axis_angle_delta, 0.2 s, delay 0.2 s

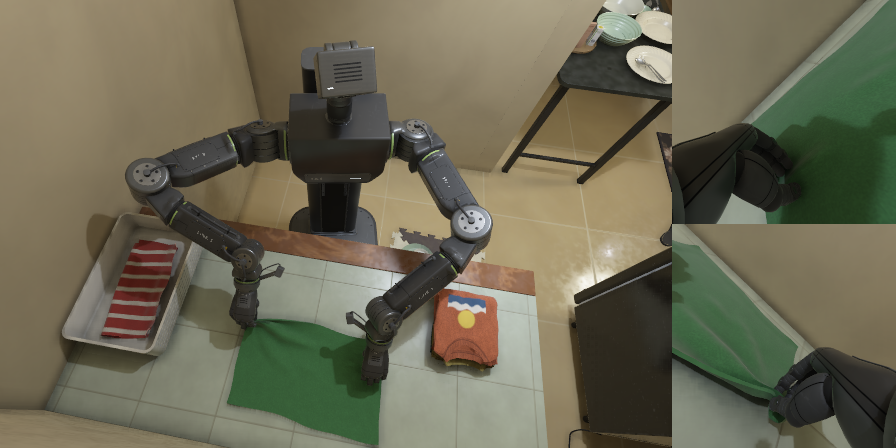R 517 -236 904, 12 -1 -99, 98 -17 12, 0, tips 15 35 103, 18 49 106, 2 45 105, -11 40 103, -23 42 92. L 641 66 875, 0 1 -100, -98 18 0, 16, tips 13 -26 104, 17 -55 105, 3 -54 105, -10 -50 102, -24 -51 92. Base. Camera 754 -41 1909, -46 3 -89, 2 100 2

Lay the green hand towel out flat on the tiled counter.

right position: -2.8 -2.3 -0.2; rotation: -0.28 0.92 -0.28 0.3; thumb: 0.3 3.1 -1.9; index: -0.1 -2.2 -1.0; middle: 0.2 -0.9 -0.5; ring: 0.0 0.0 0.0
left position: -2.8 -2.2 -0.1; rotation: -0.53 0.82 -0.19 0.3; gripper: 1.7; thumb: 0.0 0.0 0.0; index: 0.0 -0.1 0.1; middle: 0.0 0.0 0.0; ring: 0.0 -0.1 0.0; little: 0.0 0.0 0.0
base: 0.0 0.0 0.0
